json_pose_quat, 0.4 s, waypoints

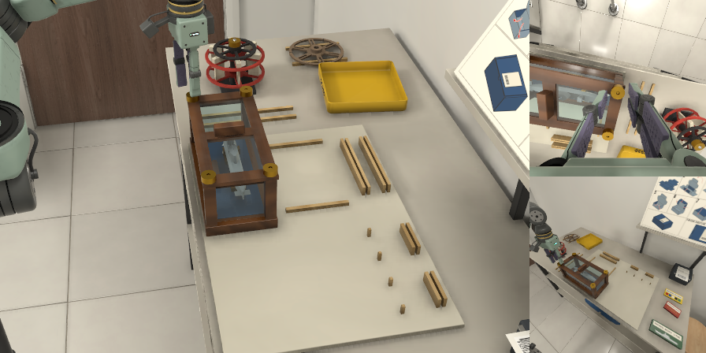R 562 285 170, 0 -1 -100, -18 98 0, 34. Base. Camera 458 -913 891, 16 76 -62, 98 -20 0
{"arm": {"position": [0.562, 0.285, 0.170], "rotation": [0.002, 0.091, -0.996, 0.003], "gripper": 0.034}, "base": [0.000, 0.000, 0.000]}

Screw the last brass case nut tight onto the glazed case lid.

{"arm": {"position": [0.537, 0.287, 0.231], "rotation": [0.002, 0.091, -0.996, 0.002], "gripper": 0.059}}
